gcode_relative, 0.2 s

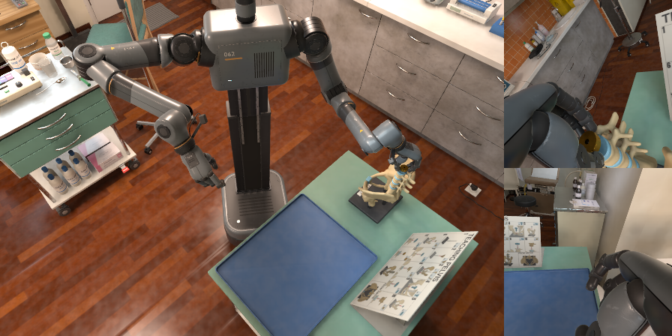R 484 -145 474, -12 44 -89, 99 15 -6, 28, tips 17 16 108, 27 77 109, 6 43 74, -13 40 67. L 424 536 300, 0 4 -100, -9 -100 -4, 24, tips 17 -27 124, 25 -67 125, 6 -68 125, -13 -40 67. Base. Camera 1100 -79 1389, -57 4 -82, 11 99 -3

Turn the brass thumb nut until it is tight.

T1 G91 G1 X0.0 Y0.0 Z0.0 A0.0 B0.0 C0.0 S27.6
T2 G91 G1 X-0.5 Y-0.1 Z-0.1 A0.0 B0.0 C-0.5 S19.9
T2 M100 (thumb) 0.1 -2.8 0.0
T2 M100 (index) -0.2 -1.4 0.1
T2 M100 (middle) 0.0 -4.8 -0.8
